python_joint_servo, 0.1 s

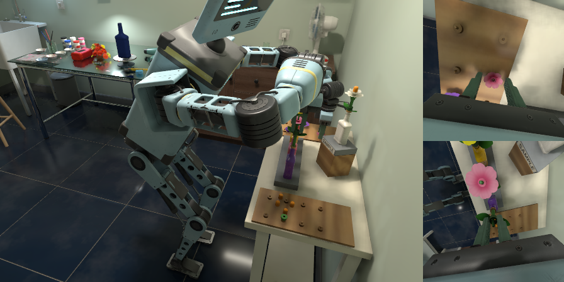R joints 133 33 -85 109 104 -98 -11, 452 -118 1006, 1 -1 -100, 100 -1 1, 16. L joints 116 39 -97 88 -93 80 -130, 567 223 811, 0 0 -100, -1 -100 0, 49. Torso joints 365. Base. Camera 429 -973 1479, -25 80 -55, 95 31 1
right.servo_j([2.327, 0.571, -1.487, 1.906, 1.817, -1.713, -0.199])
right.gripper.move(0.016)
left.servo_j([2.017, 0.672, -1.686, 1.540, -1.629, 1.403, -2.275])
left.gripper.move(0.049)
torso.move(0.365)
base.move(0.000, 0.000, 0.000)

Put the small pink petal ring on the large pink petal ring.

right.servo_j([2.309, 0.577, -1.495, 1.917, 1.798, -1.700, -0.197])
right.gripper.move(0.012)
left.servo_j([2.017, 0.674, -1.686, 1.541, -1.629, 1.403, -2.275])
